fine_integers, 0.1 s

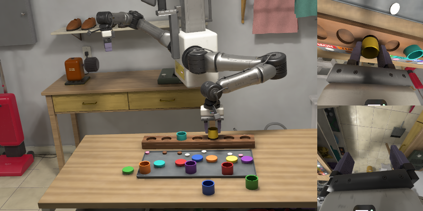R 453 -251 330, 0 0 -100, 0 -100 0, 94. L 83 565 78, 0 0 -100, 96 -29 0, 42. Base. Camera 546 2113 763, -14 -93 -33, -98 18 -8
45290,-25090,33031,-31415,-3,7,9400,8257,56476,7775,-25191,-18760,32,4223,0,0,0

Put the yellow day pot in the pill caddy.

45294,-25088,33040,-31414,-3,5,9400,8246,56472,6918,-25191,-18763,32,3661,16,1,-4
